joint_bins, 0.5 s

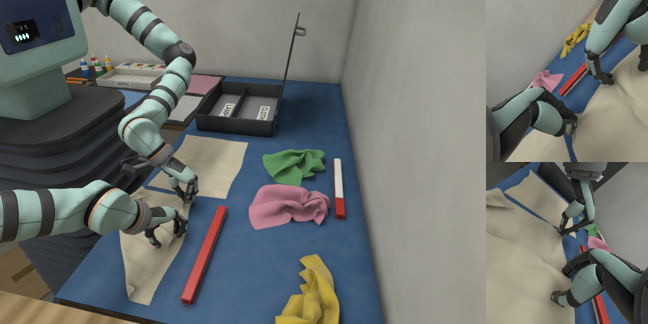R joints 40 55 -77 99 60 -27 10, 388 -160 15, 2 3 -100, 53 85 3, 36, tips 12 15 104, 18 64 105, 3 64 105. L joints 54 13 -90 89 42 -97 133, 386 -42 28, 3 0 -100, -100 -3 -3, 0, tips 12 -33 104, 18 -39 105, 6 -38 105. Torso joints 356. Base. Camera 662 -528 527, -21 79 -58, 97 25 0

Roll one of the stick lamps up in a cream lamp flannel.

128 127 128 127 128 129 127 60 129 139 126 128 121 127 128 125 127 128 128 128 128 128 128 128 0 128 128 128 128 128 128 128 128 128 128 128 128 128
